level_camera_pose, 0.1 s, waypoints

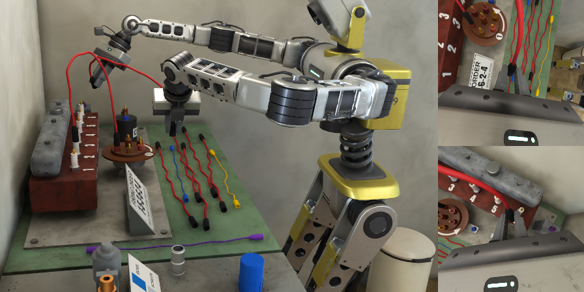R -367 377 1522, -50 80 -33, -75 -20 63, 15. L -99 408 1203, -11 85 52, 98 2 19, 15. Base. Camera 608, 2 35 94, 100 -4 0
R408594630450580467425480563015 L475602551489585552598502519015 B500500500

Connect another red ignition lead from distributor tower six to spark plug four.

R408597602434561457442494581000 L451608564484562577598500521000
